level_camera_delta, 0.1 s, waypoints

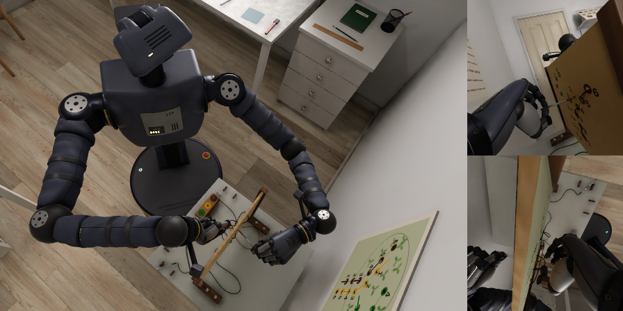R 56 830 176, 84 35 41, -31 94 -17, 7, tips 17 31 106, 18 63 108, 6 43 74, -10 40 66, -21 39 59. L 130 836 111, -75 63 -17, 48 71 52, 0, tips 18 -38 106, 19 -52 108, 6 -44 64, -10 -42 57, -21 -41 52. Base. Camera 1791, 8 89 44, 100 -9 0

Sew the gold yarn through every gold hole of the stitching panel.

R486518490505511485501t500500500i500500500m500500499r500500500l500500499 L505513477499496499501t501498499i501502498m500500502r500501502l500501501
